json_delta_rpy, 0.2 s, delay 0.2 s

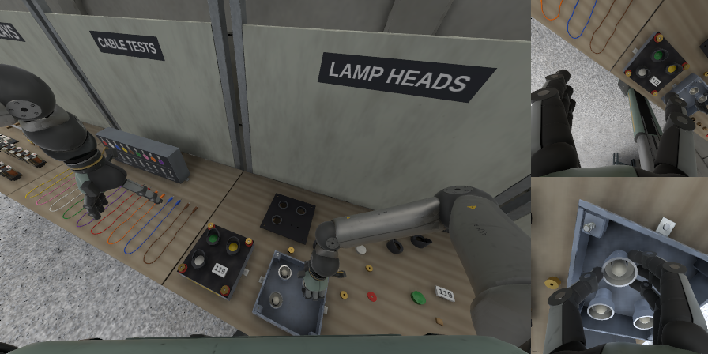R 300 -164 53, -1 0 -100, -100 -5 0, 44, tips 0 -31 145, 23 20 147, 0 30 146, -23 20 147. L 425 381 390, -1 0 -100, 17 -98 0, 126, tips 0 76 145, 23 -74 147, 0 -74 147, -23 -74 147. Base. Camera 135 0 801, 69 -1 -73, -1 -100 0

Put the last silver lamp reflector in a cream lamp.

{"right": {"grip": 0.38, "thumb": {"thumb_x": 0.0, "thumb_y": -4.5, "thumb_z": 0.6}, "index": {"index_x": 0.0, "index_y": 1.8, "index_z": 0.4}, "middle": {"middle_x": 0.0, "middle_y": 1.8, "middle_z": 0.4}, "ring": {"ring_x": 0.0, "ring_y": 1.8, "ring_z": 0.5}}}
